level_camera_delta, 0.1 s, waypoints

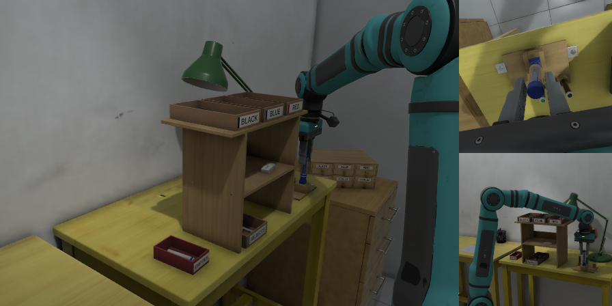R 246 338 1082, 0 100 0, -58 0 -82, 26. Camera 451, 1 29 96, 100 -4 0

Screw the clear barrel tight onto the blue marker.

R500500500500400500500
